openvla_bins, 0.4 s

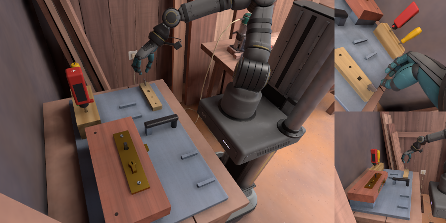R -94 -159 819, -14 71 69, -83 30 -47, 17, tips 12 24 104, 17 54 106, 4 54 105. Base. Camera 1420, 7 -72 -69

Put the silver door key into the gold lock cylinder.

129 138 143 127 139 128 53 128 128 128 128 128 128 128 128 128 128 128 128
